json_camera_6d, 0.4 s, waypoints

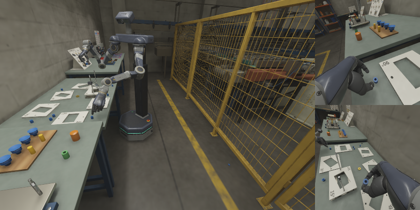R -752 -439 1329, 31 92 24, -56 39 -73, 5, tips 16 31 125, 16 58 126, 7 44 66, -10 42 58, -21 41 53. L -474 48 932, -45 81 37, -18 -49 85, 18, tips 15 -23 124, 15 -70 126, 6 -44 73, -10 -41 64, -22 -38 59. Base. Camera 1380, 4 -87 -49
{"right": {"position": [-0.752, -0.439, 1.329], "rotation": [0.765, -0.094, -0.637, -0.561, 0.387, -0.732], "gripper": 0.005, "thumb": [0.016, 0.031, 0.125], "index": [0.016, 0.058, 0.126], "middle": [0.007, 0.044, 0.066], "ring": [-0.010, 0.042, 0.058], "little": [-0.021, 0.041, 0.053]}, "left": {"position": [-0.474, 0.048, 0.932], "rotation": [-0.877, -0.315, -0.364, -0.178, -0.491, 0.853], "gripper": 0.018, "thumb": [0.015, -0.023, 0.124], "index": [0.015, -0.070, 0.126], "middle": [0.006, -0.044, 0.073], "ring": [-0.010, -0.041, 0.064], "little": [-0.022, -0.038, 0.059]}, "base": [0.000, 0.000, 0.000]}

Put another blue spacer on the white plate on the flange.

{"right": {"position": [-0.751, -0.440, 1.328], "rotation": [0.765, -0.094, -0.637, -0.561, 0.387, -0.732], "gripper": 0.000, "thumb": [0.016, 0.037, 0.122], "index": [0.017, 0.052, 0.124], "middle": [0.007, 0.044, 0.066], "ring": [-0.010, 0.043, 0.058], "little": [-0.022, 0.041, 0.054]}, "left": {"position": [-0.473, 0.053, 0.935], "rotation": [-0.876, -0.315, -0.364, -0.180, -0.488, 0.854], "gripper": 0.019, "thumb": [0.015, -0.023, 0.124], "index": [0.015, -0.071, 0.126], "middle": [0.006, -0.044, 0.074], "ring": [-0.010, -0.041, 0.066], "little": [-0.021, -0.039, 0.060]}, "base": [0.000, 0.000, 0.000]}
